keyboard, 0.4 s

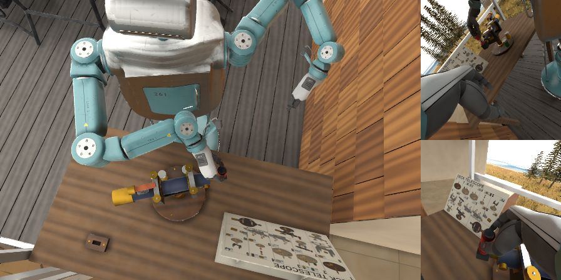R 59 866 205, 50 87 2, 4 0 -100, 15, tips 14 26 124, 15 67 125, 7 45 63. L 344 898 489, 0 100 0, 56 0 83, 33, tips 15 -14 124, 15 -80 125, 6 -44 74. Base. Camera 1122, 2 94 34, 100 -2 0

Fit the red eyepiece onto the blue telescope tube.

R> f6 x15
